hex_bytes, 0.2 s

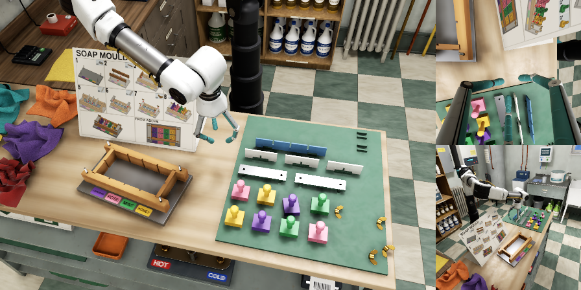R -54 798 703, 2 99 14, 80 -11 60, 44, tips 0 -18 199, 29 17 200, -29 17 200. Base. Camera 914, -5 76 64, 100 6 0

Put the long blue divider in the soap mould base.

664A028147CE81C5FAC05800800800800800800800800800800800800
